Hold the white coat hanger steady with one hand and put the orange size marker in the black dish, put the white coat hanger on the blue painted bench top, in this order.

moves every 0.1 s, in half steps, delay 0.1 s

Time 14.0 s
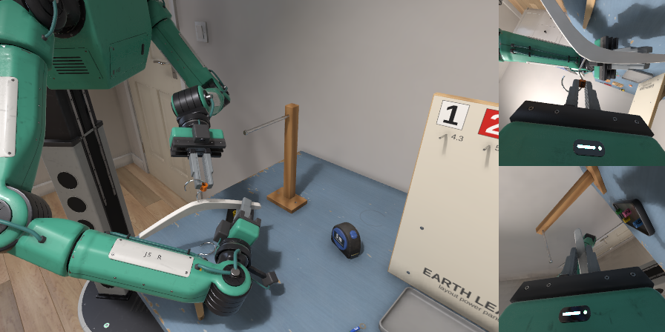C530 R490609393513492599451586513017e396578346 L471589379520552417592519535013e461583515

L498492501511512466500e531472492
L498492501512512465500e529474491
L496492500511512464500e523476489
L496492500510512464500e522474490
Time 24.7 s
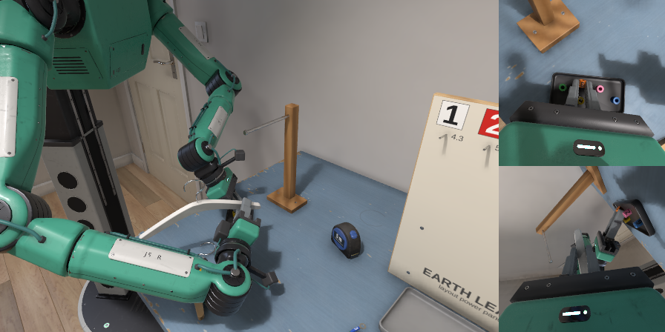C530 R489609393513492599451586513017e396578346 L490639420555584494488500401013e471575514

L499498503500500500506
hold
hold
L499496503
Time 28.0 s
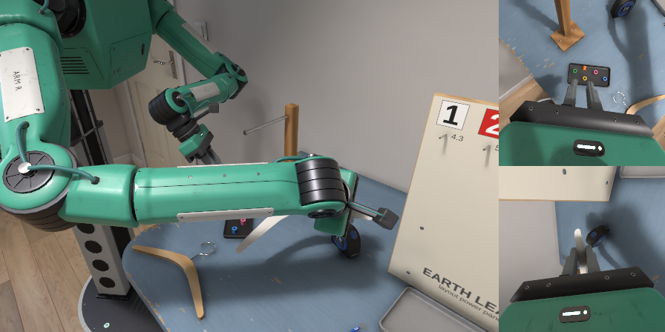C530 R545602373547570554470570435017e426558338 L475609427554584494488500401019e476570518

R519514469463504497500 L488488508
R512518470462502498500 L490490507
R506522471462502500500 L490488507
R501528473463502502500 L487488506
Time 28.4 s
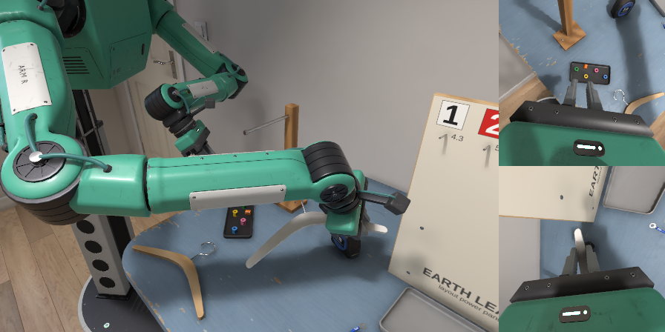C530 R549606365549582529470547417017e430554337 L472606428555584494488500401019e476570518

R498532477463502502500 L489490505
R492540477461502503500 L492492506
R485544478461502503500 L492494506
R481550483462500505500 L494494505
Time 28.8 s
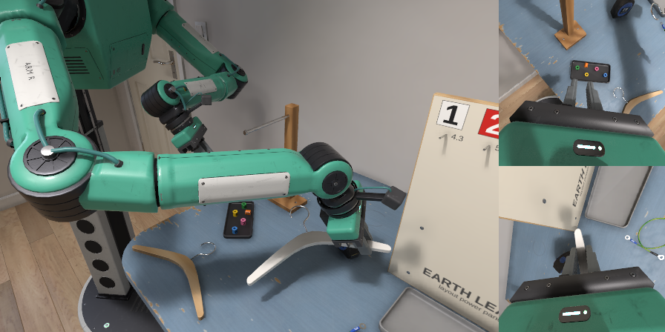C530 R549615359548588505468523408017e431554338 L470604429555584494488500401019e476570517

R478558486465500506500 L494494505
R481564493478502504500
R490564498490502502500
R496558500
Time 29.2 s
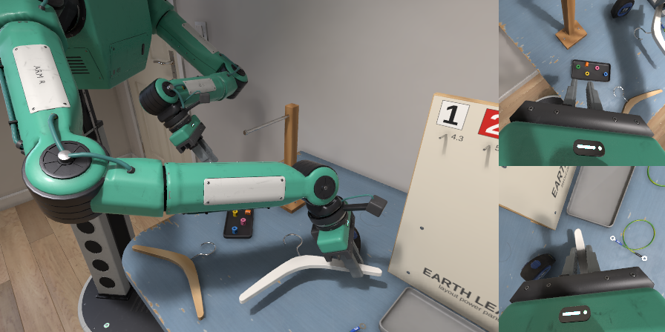C530 R545628356545588486467503406017e432559342 L470604430555584494488500401019e476570518

R496548502
R496536502
R497526504 L496498502
hold
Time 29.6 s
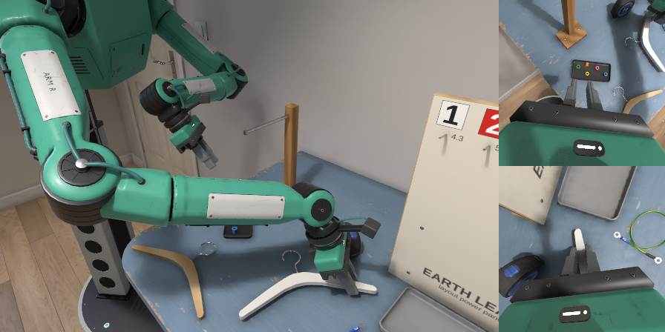C530 R545638356545588486466502406017e433562345 L470604430555584494488500401019e476570517

R499504503
hold
hold
hold
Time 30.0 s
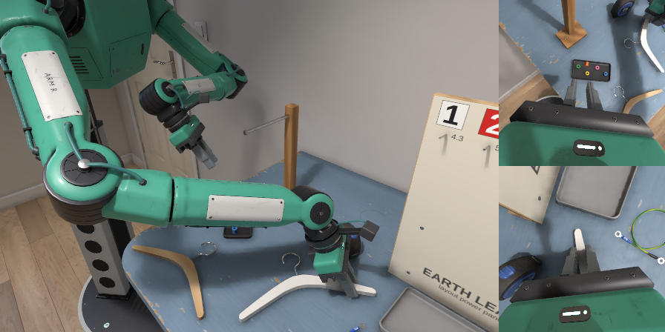C530 R545639356545588485466502406017e433562345 L469604430555584494488500401019e476570517

R498504501500500500520
hold
hold
R496506495500500500500
R496502495
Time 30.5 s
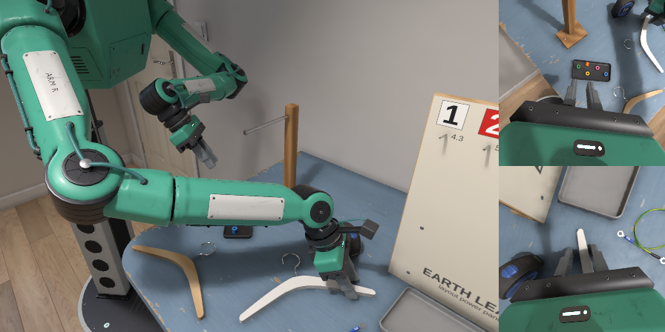C530 R546638357546588486467502406037e433562346 L470604430555584494488500401019e476570517

R491486495
R486468498 L499498503
R483446506
R478434510
